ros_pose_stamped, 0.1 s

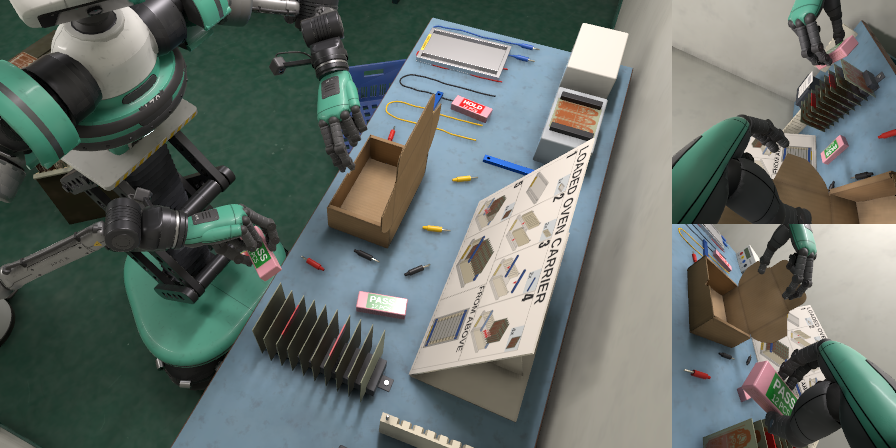R 490 -135 176, 51 16 -84, 39 83 39, 32, tips 15 23 124, 23 71 125, 6 69 125, -10 43 56, -22 42 51. L 518 103 216, 52 -9 -85, -39 86 -33, 75, tips 15 -1 124, 24 -89 125, 6 -92 125, -10 -40 66, -21 -39 60. Base. Camera 892 -459 961, -34 46 -82, 83 56 -3
right_pose: {position: {x: 0.4901, y: -0.1353, z: 0.1761}, orientation: {x: 0.248, y: 0.928, z: 0.148, w: 0.236}}
right_gripper: {position: 0.0315}
right_thumb: {thumb_x: 0.0153, thumb_y: 0.0232, thumb_z: 0.1242}
right_index: {index_x: 0.0231, index_y: 0.0705, index_z: 0.1253}
right_middle: {middle_x: 0.0063, middle_y: 0.0689, middle_z: 0.1253}
right_ring: {ring_x: -0.0099, ring_y: 0.0430, ring_z: 0.0559}
right_little: {little_x: -0.0217, little_y: 0.0417, little_z: 0.0512}
left_pose: {position: {x: 0.5178, y: 0.1035, z: 0.2156}, orientation: {x: -0.240, y: 0.932, z: -0.113, w: 0.248}}
left_gripper: {position: 0.0746}
left_thumb: {thumb_x: 0.0153, thumb_y: -0.0009, thumb_z: 0.1244}
left_index: {index_x: 0.0240, index_y: -0.0888, index_z: 0.1253}
left_middle: {middle_x: 0.0059, middle_y: -0.0922, middle_z: 0.1253}
left_ring: {ring_x: -0.0097, ring_y: -0.0401, ring_z: 0.0661}
left_little: {little_x: -0.0209, little_y: -0.0386, little_z: 0.0599}
base: {forward: 0.0000, left: 0.0000, turn_left: 0.000}

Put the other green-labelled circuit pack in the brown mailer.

right_pose: {position: {x: 0.4899, y: -0.1356, z: 0.1764}, orientation: {x: 0.248, y: 0.928, z: 0.149, w: 0.236}}
right_gripper: {position: 0.0166}
right_thumb: {thumb_x: 0.0146, thumb_y: 0.0362, thumb_z: 0.1212}
right_index: {index_x: 0.0235, index_y: 0.0666, index_z: 0.1240}
right_middle: {middle_x: 0.0060, middle_y: 0.0590, middle_z: 0.1221}
right_ring: {ring_x: -0.0101, ring_y: 0.0433, ring_z: 0.0556}
right_little: {little_x: -0.0211, little_y: 0.0409, little_z: 0.0516}
left_pose: {position: {x: 0.5488, y: 0.0649, z: 0.2320}, orientation: {x: -0.224, y: 0.938, z: -0.070, w: 0.256}}
left_gripper: {position: 0.0622}
left_thumb: {thumb_x: 0.0153, thumb_y: -0.0069, thumb_z: 0.1244}
left_index: {index_x: 0.0240, index_y: -0.0828, index_z: 0.1252}
left_middle: {middle_x: 0.0059, middle_y: -0.0862, middle_z: 0.1253}
left_ring: {ring_x: -0.0098, ring_y: -0.0402, ring_z: 0.0659}
left_little: {little_x: -0.0207, little_y: -0.0380, little_z: 0.0604}
